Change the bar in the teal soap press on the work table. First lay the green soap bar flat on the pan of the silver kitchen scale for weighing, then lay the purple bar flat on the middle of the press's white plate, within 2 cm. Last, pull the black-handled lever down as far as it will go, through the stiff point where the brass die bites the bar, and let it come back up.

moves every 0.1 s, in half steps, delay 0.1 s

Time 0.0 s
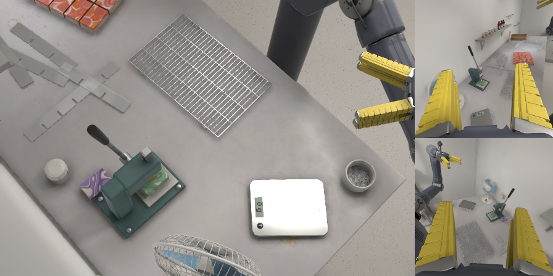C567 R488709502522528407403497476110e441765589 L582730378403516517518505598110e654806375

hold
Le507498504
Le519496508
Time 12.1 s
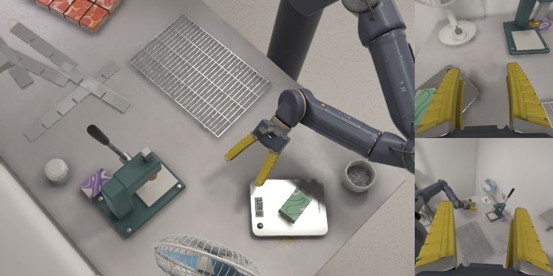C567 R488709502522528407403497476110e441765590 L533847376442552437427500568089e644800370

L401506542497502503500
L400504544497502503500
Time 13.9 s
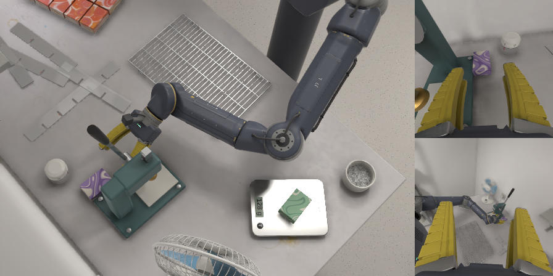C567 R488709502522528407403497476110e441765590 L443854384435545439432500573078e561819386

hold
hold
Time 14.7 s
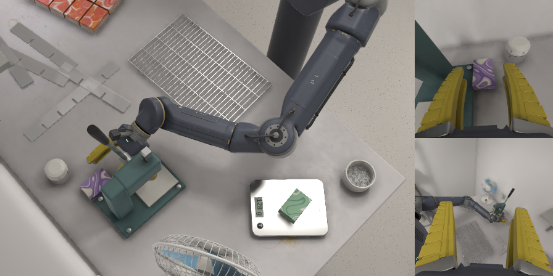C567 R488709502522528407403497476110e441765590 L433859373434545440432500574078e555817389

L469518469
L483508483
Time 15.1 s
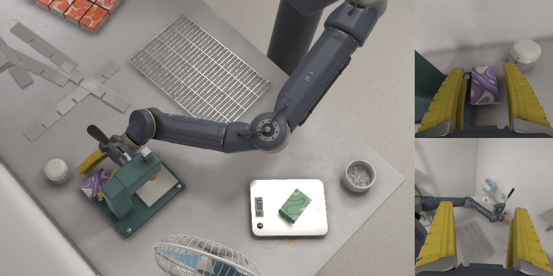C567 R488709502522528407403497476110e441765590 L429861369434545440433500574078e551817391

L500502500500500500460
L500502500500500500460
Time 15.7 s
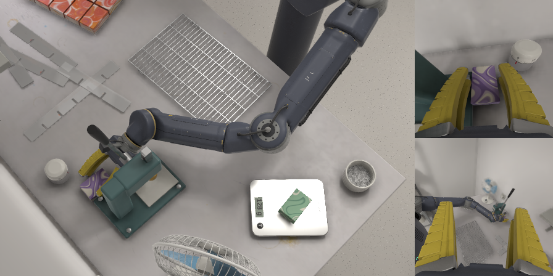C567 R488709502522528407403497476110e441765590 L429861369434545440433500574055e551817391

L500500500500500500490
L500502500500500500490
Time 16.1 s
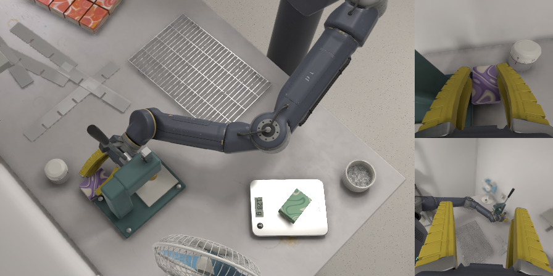C567 R488709502522528407403497476110e441765590 L429861369434545440433500574053e551817391

hold
hold
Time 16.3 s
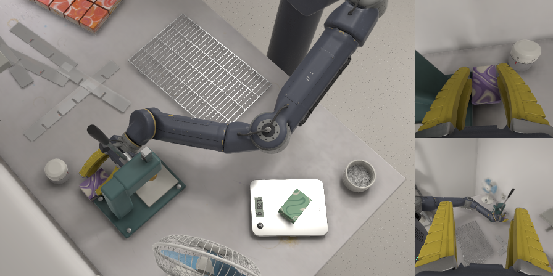C567 R488709502522528407403497476110e441765590 L429861369434545440433500574053e551817391

hold
L507488511
L516474527
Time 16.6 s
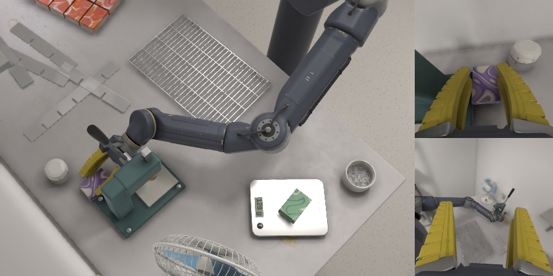C567 R488709502522528407403497476110e441765590 L429861369434545440433500574053e552817391

L538462548
L558462565e538498474
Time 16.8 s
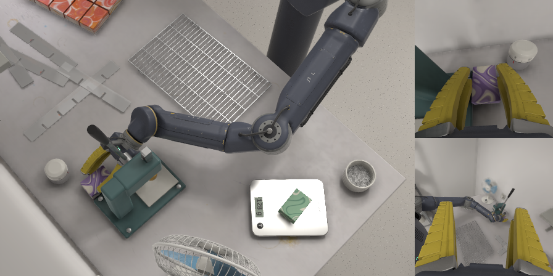C567 R488709502522528407403497476110e441765589 L431859371434545440433500574053e553816390

L573470572
L579476574500498500500
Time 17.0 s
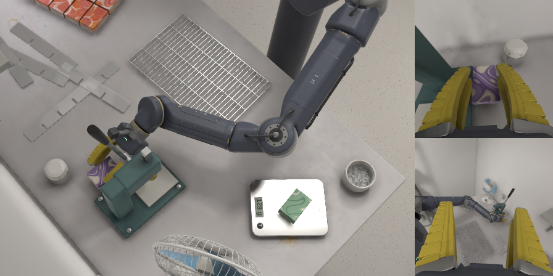C567 R488709502522528407403497476110e441765589 L439854380434545440433500574053e560817385

L584486574
L591492566500496500500
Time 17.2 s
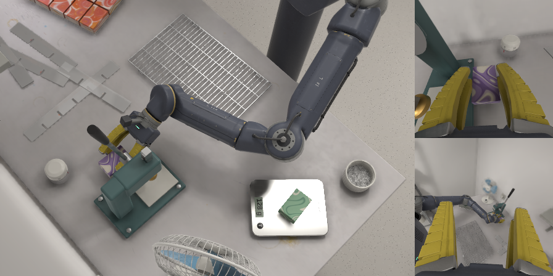C567 R488709502522528407403497476110e441765589 L447851388434545440432500574053e564819384

L599500544
L603500514500496500500
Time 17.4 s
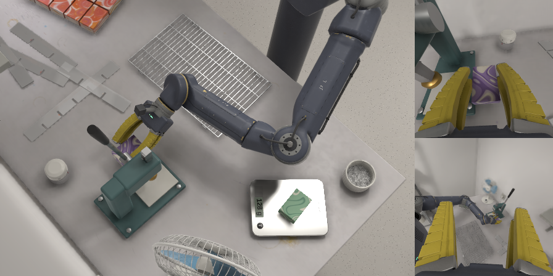C567 R488709502522528407403497476110e441765589 L457851394435545439432499573053e570823383

L600502475e585496464
L589502447e591476457
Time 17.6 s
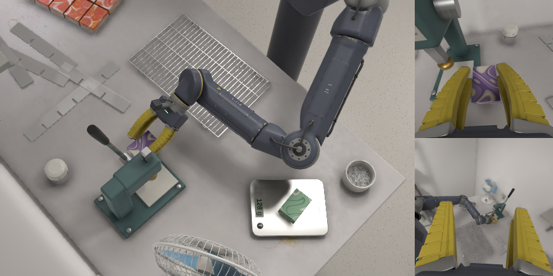C567 R488709502522528407403497476110e441765589 L468851395435545439431499573053e579823379

L572502440
L551500452
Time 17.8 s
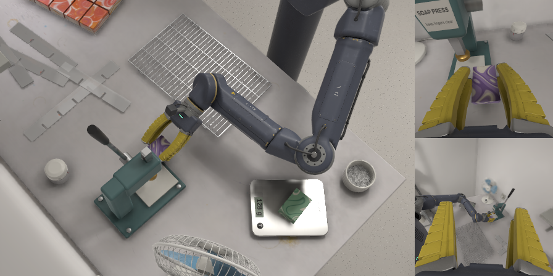C567 R488709502522528407403497476110e441765590 L477851388435545438431499572053e588820375

L526500472
L509500492
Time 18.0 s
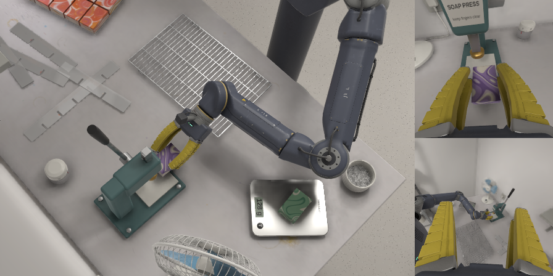C567 R488709502522528407403497476110e441765590 L482851384435545439431499572053e593819373

hold
hold
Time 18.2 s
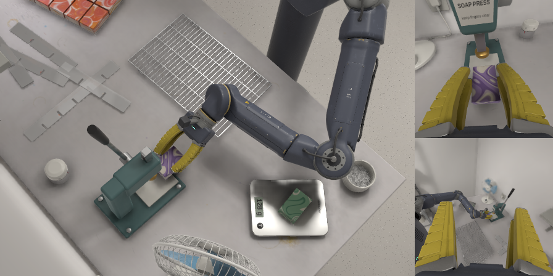C567 R488709502522528407403497476110e441765590 L482851383435545438431499572053e593819373

L480500480
L461502462
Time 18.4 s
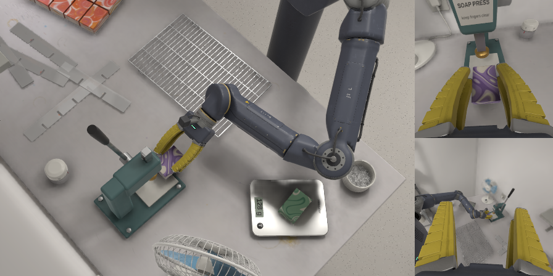C567 R489709502522528407403497476110e441765589 L482851383436545438431499572053e592818373

L449502452
L450504450
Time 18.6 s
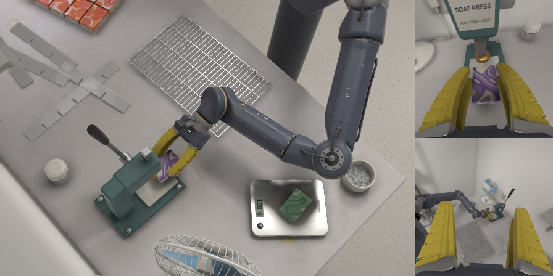C567 R488709502522528407403497476110e441765590 L477852378436545438431500572053e590817373

L460512461
L474522475500500500524
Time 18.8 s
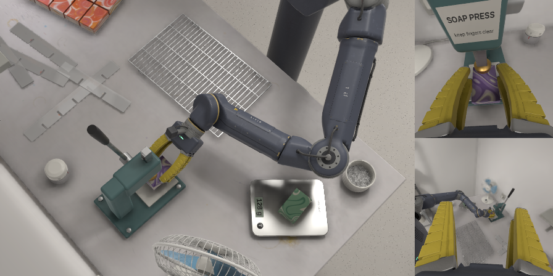C567 R488709502522528407403497476110e441765590 L472852373436545438431500572053e587817374

L489516488
hold
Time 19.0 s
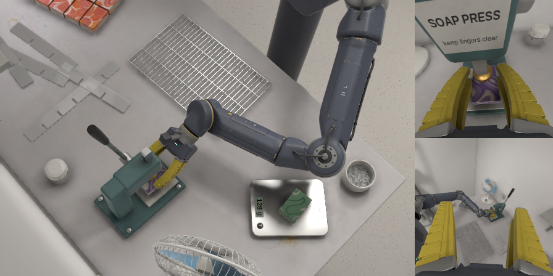C567 R488709502522528407403497476110e441765590 L469855371436545438430500572053e586817374

hold
hold
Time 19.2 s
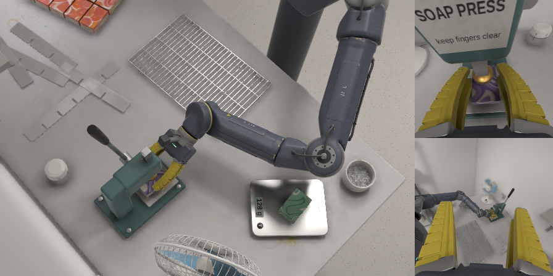C567 R488709502522528407403497476110e441765590 L469855371436545438431500572059e586817374

L500502500
hold
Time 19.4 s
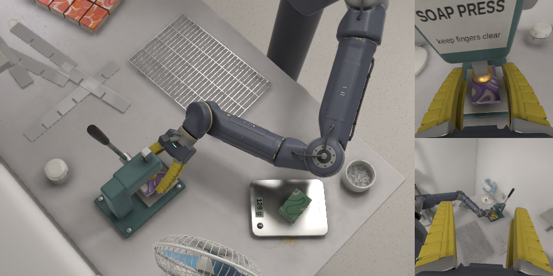C567 R488709502522528407403497476110e441765590 L469855371436545438431500572077e586817374

hold
hold
L519494518
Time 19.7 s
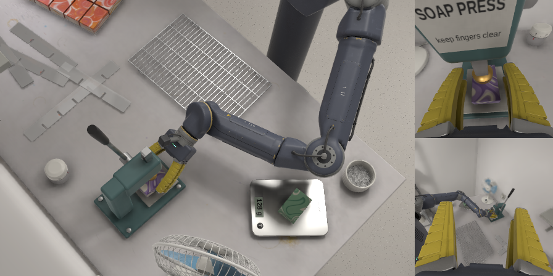C567 R488709502522528407403497476110e441765590 L469855371436545438431500572078e586817374

L539486538
L556472555
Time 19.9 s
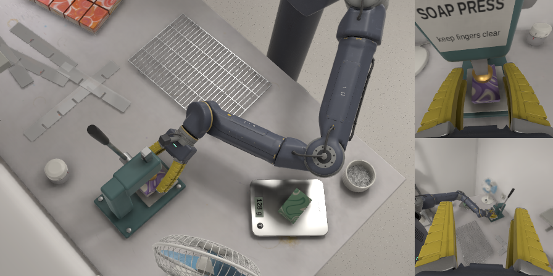C567 R488709502522528407403497476110e441765589 L472854373436545438431500572078e589818374

L555456559501500498483
L535432551e502480491
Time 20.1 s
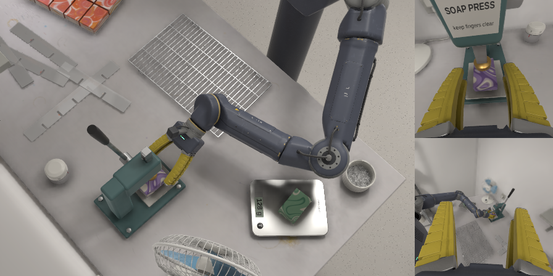C567 R488709502522528407403497476110e441765589 L478851379436546439431499572078e591818373

L514410536503500497500
L498396521503500497500
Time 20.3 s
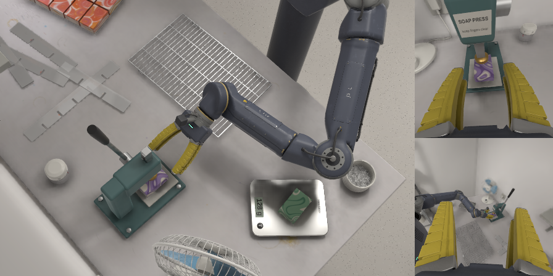C567 R488709502522528407403497476110e441765590 L481843384436546439431500572078e590814372

L490394515504500495500
L486394514504498495500
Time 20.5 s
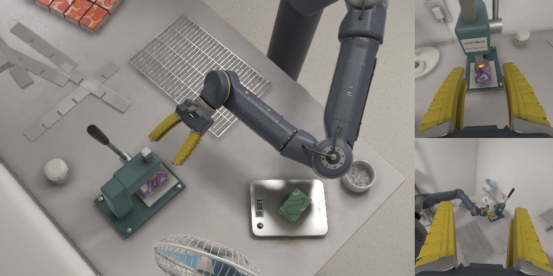C567 R488709502522528407403497476110e441765590 L481832387436548440431499572067e587810371

L483394514504498495500
L483394511503500497500
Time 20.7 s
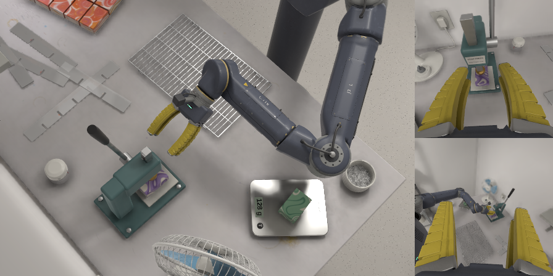C567 R488709502522528407403497476110e441765590 L479821388437550440431500572061e582804371

L482394506503500497500
L473398498503500497500
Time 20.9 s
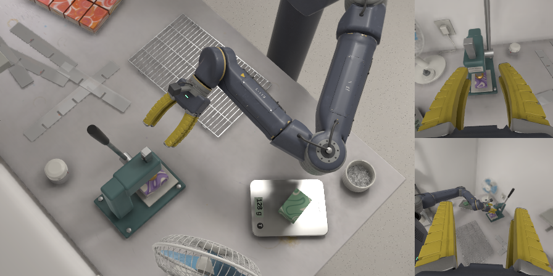C567 R488709502522528407403497476110e441765589 L477810389438551441431500572061e578798371

L465402489503500497500
L455410475503500497500
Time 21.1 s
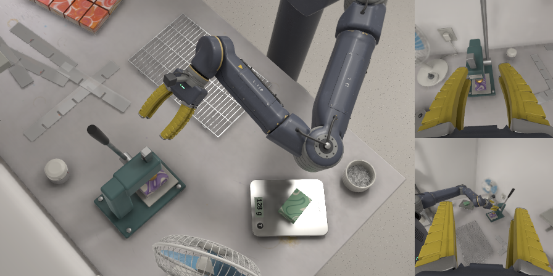C567 R488709502522528407403497476110e441765590 L474799389439553441431500572061e574791372

L449416465
L441428455
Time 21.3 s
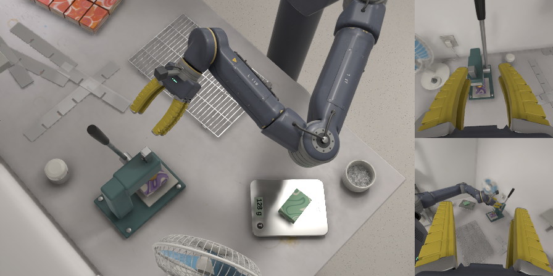C567 R489709502522528407403497476110e441765590 L469789386439554442431500572061e570785373

L436438446500500500500
L432448438
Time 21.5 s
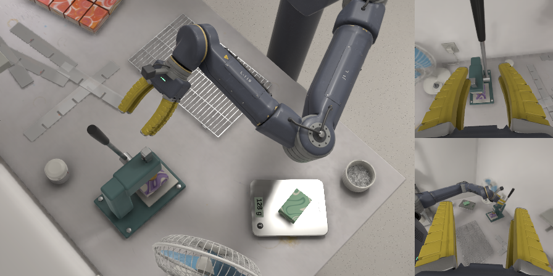C567 R488709502522528407403497476110e441765590 L464784382440554442431500572061e568783373

L431456433
L432460432
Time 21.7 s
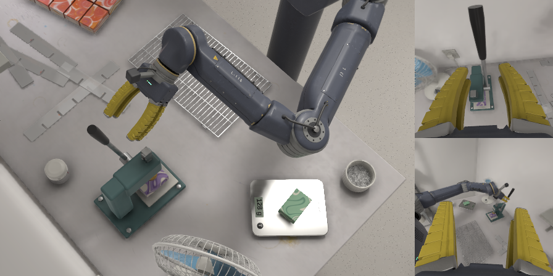C567 R488709502522528407403497476110e441765590 L455777374440555442431500572061e561779376

L433462433499500502460
L444470442499500502460
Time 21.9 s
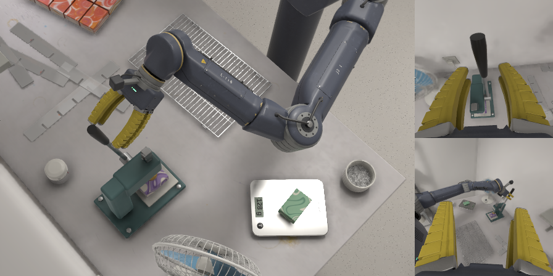C567 R488709502522528407403497476110e441765590 L448772367440555442431500572061e557776379

L458480459499500502460
L478488476
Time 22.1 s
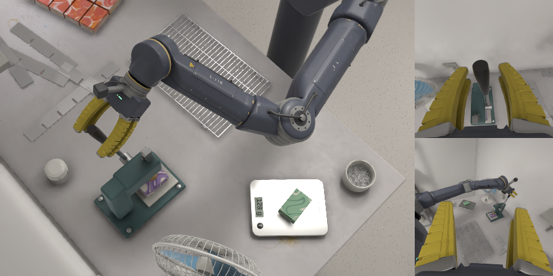C567 R488709502522528407403497476110e441765590 L442770361440556442431500572057e553774381

L492496491499500502460
L500502497499500502461
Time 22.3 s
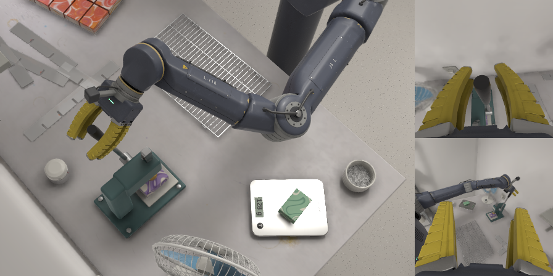C567 R488709502522528407403497476110e441765590 L441768360440555442431500572032e553774382

hold
L500502500
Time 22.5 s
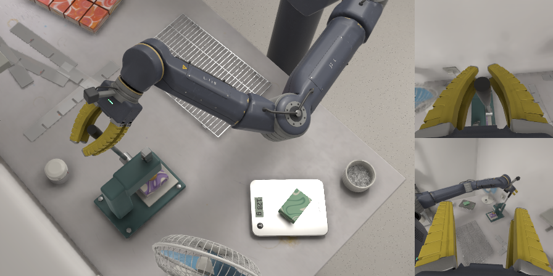C567 R488709502522528407403497476110e441765590 L441768359440555442431500572006e553774382

hold
hold
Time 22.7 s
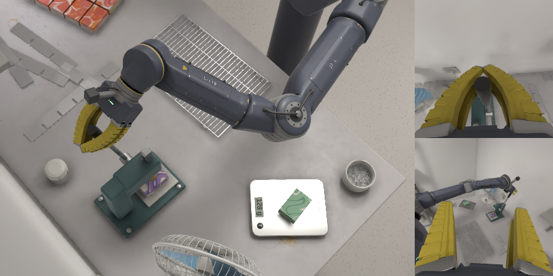C567 R488709502522528407403497476110e441765590 L441769359440555442431500572000e553774382

hold
L519492518
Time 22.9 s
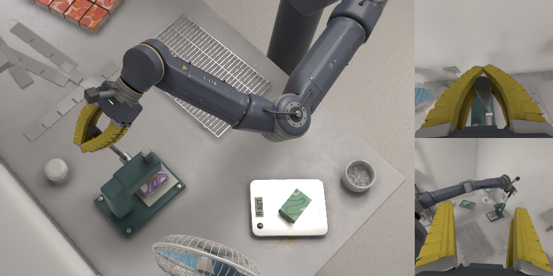C567 R488709502522528407403497476110e441765590 L441769359440555442431500572000e553774382

L540484539
L559478558
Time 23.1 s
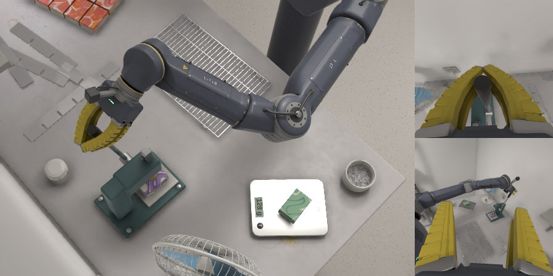C567 R488709502522528407403497476110e441765589 L443768362440555442431500572000e555774380

L570480569
L576486575
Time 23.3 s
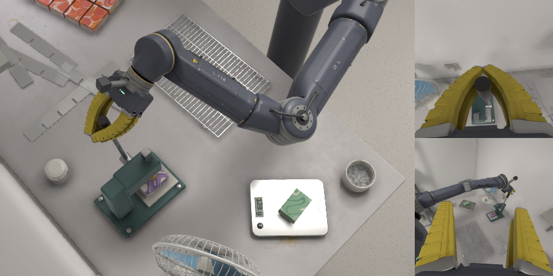C567 R488709502522528407403497476110e441765589 L448766366439554442431500572000e557774379

L579496577
L577508576
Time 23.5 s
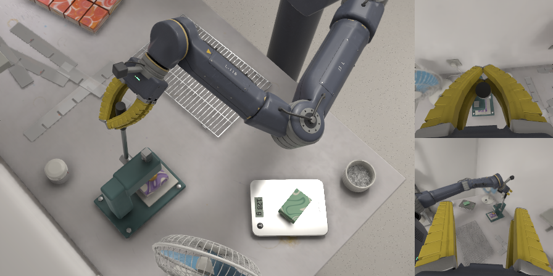C567 R488709502522528407403497476110e441765590 L456765374439554442431500572000e561773377

L576516575
L574528573
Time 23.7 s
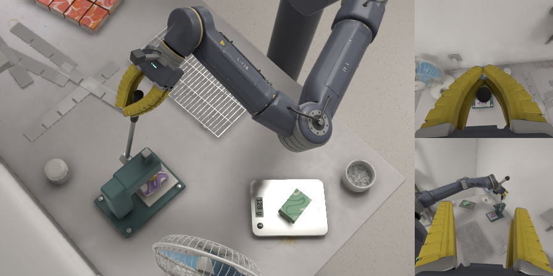C567 R488709502522528407403497476110e441765590 L466766384439554442431500572000e567771374

L571538571
L567552567
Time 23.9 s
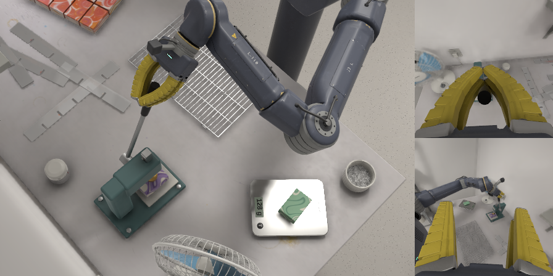C567 R488709502522528407403497476110e441765589 L474769391439553442431500572000e570770373

L563562561
L557574556
